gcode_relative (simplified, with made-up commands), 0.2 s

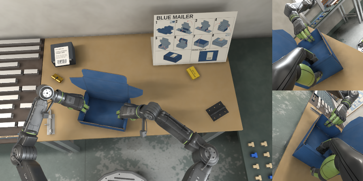R 485 -10 54, 6 7 -100, 11 99 8, 32, tips 15 23 124, 23 70 125, 7 71 125, -10 39 65, -21 39 60. L 505 222 57, -1 -20 -98, 9 98 -20, 4, tips 14 -38 122, 23 -57 123, 6 -57 123, -11 -43 56, -22 -42 51. Base. Camera 176 -85 1290, 35 3 -94, 8 -100 0

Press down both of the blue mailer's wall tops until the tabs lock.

T1 G91 G1 X0.0 Y0.0 Z0.0 A0.0 B0.0 C0.0 S32.8
T2 G91 G1 X0.6 Y0.0 Z-1.2 A8.3 B-0.6 C-0.1 S0.0
